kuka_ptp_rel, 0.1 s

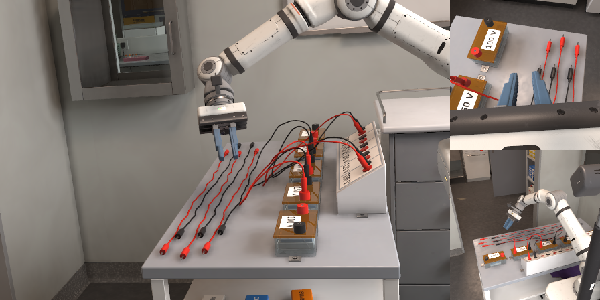R joints -14 49 70 46 73 65, 659 304 162, -23 66 -72, 95 33 0, 21. Torso joints 518. Camera 351 1624 516, 22 -94 -25, -97 -21 -9

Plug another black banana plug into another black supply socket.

PTP_REL {A1 -0.04, A2 1.14, A3 1.44, A4 4.15, A5 -2.60, A6 -1.17}
